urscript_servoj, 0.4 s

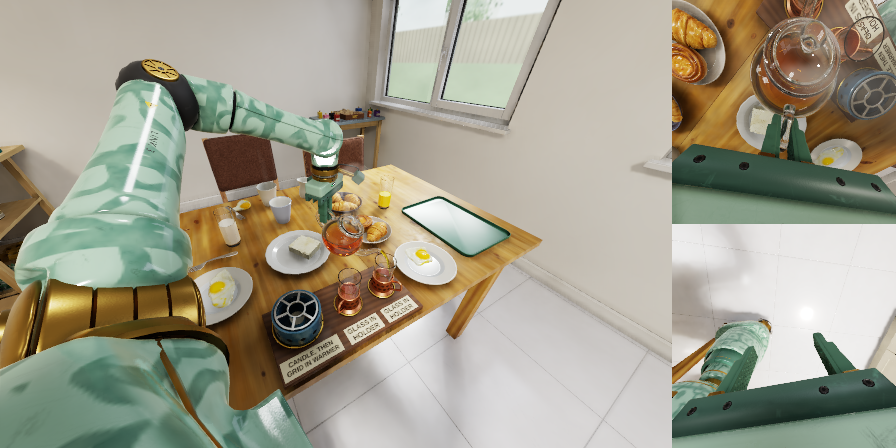R joints 22 97 -5 128 -116 110 -5, 358 -400 234, 1 1 -100, 12 -99 0, 78. L joints -25 123 16 93 139 -80 -35, 480 471 212, -1 2 -100, -95 -32 0, 10. Torso joints 264. Base. Head 48 36. Camera 156 66 565, 54 60 -59, 74 -67 0
servoj([0.3804, 1.6918, -0.0812, 2.2325, -2.0275, 1.9196, -0.0936]) # right
rq_move(73) # right
servoj([-0.4279, 2.1420, 0.2839, 1.6297, 2.4184, -1.4009, -0.6177]) # left
rq_move(232) # left
set_torso([0.264])
set_base([0.000, 0.000, 0.0000])
set_head([0.8390, 0.6283])

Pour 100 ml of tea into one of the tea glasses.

servoj([0.3949, 1.6940, -0.0978, 2.2331, -2.0249, 1.9154, -0.0933]) # right
servoj([-0.4200, 2.1339, 0.2855, 1.6287, 2.4272, -1.4058, -0.6234]) # left
rq_move(255) # left
set_base([0.000, 0.000, -0.0003])
